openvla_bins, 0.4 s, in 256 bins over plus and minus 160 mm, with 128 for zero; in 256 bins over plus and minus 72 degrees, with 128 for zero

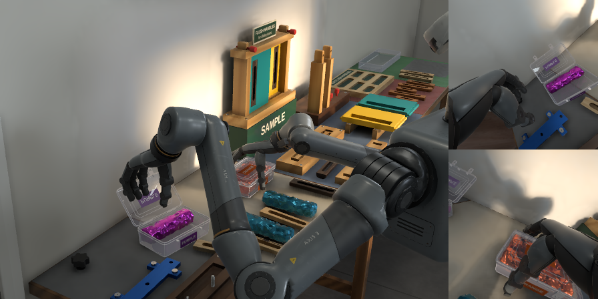R 55 81 1759, -32 92 21, -84 -38 39, 96, tips 19 -19 119, 30 111 121, 6 110 124, -18 111 119. L -156 100 1325, -1 92 40, 78 26 -57, 48, tips 17 -14 124, 26 -79 125, 6 -79 124, -15 -79 121. Base. Camera 826, 2 -91 -41

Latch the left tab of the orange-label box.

128 128 128 128 128 128 255 127 118 122 129 135 122 128 137 122 127 137 121 128 128 128 128 128 128 126 128 128 128 128 128 128 128 128 128 128 128 128 128 128 128
